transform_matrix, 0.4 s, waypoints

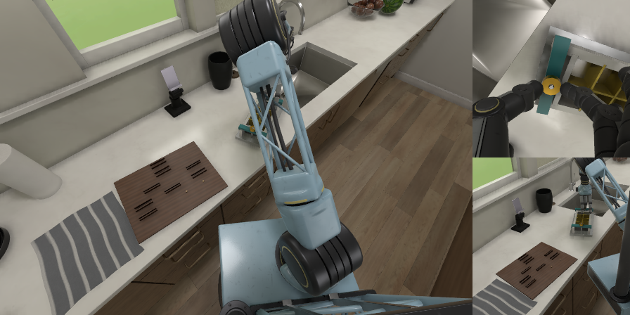R 821 -70 1018, 0 1 -100, -96 27 0, 23, tips 0 -24 175, 30 100 174, 0 23 178, -30 101 173. Camera 11 196 1675, 55 -6 -83, -11 -99 0
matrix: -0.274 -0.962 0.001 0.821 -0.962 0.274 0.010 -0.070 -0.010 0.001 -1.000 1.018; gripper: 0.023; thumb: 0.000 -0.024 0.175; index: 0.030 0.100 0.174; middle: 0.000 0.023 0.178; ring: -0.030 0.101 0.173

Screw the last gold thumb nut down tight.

matrix: -0.190 -0.982 0.001 0.821 -0.982 0.190 0.009 -0.069 -0.009 0.000 -1.000 1.016; thumb: 0.000 -0.025 0.175; index: 0.030 0.101 0.173
